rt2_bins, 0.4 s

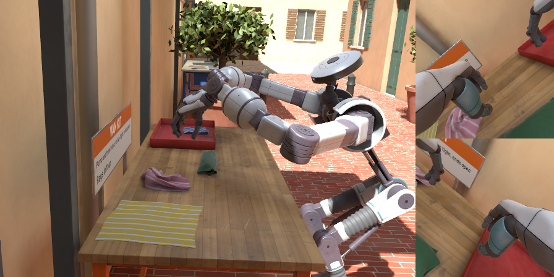R 841 -51 1003, 9 1 -100, 98 16 9, 45, tips 21 25 153, 30 91 154, 6 91 154. L 848 201 1004, 9 -1 -100, -98 19 -9, 44, tips 21 -26 153, 30 -91 155, 6 -91 155. Base. Camera 786 1982 1459, -2 -97 -26, -100 1 4

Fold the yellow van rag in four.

0 128 128 128 128 128 128 158 128 128 128 128 128 128 128 128 128 128 128 128 128 128 128 160 128 128 128 128 128 128 128 128 128 130 186 128
